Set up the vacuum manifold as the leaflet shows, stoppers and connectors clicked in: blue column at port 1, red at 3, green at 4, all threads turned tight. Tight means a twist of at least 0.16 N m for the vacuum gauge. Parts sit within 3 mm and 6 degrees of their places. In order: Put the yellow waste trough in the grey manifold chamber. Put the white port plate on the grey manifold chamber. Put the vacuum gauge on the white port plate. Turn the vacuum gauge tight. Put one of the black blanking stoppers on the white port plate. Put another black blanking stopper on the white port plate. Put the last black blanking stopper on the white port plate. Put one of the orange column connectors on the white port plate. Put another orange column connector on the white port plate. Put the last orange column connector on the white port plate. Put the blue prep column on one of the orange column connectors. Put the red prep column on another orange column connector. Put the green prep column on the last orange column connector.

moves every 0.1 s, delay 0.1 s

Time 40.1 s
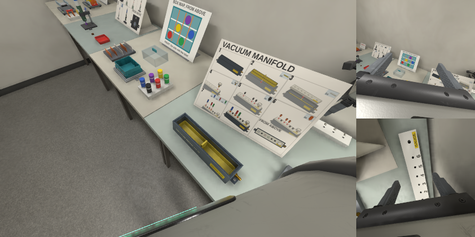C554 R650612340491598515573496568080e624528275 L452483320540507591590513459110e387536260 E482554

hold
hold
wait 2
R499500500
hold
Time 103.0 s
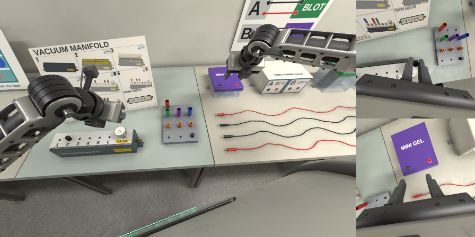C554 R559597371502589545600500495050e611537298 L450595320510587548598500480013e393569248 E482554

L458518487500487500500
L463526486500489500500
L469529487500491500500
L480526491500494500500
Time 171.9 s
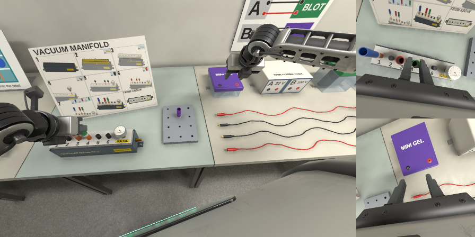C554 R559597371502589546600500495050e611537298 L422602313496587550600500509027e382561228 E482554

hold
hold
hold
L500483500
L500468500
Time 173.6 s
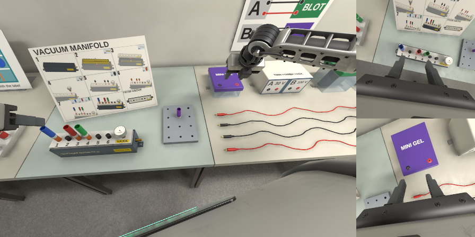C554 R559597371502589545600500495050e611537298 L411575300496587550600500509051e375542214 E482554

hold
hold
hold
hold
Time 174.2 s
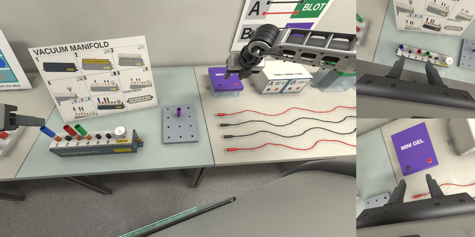C554 R559597371502589545600500495050e611536298 L411575300496587550600500509051e375542214 E482554

done
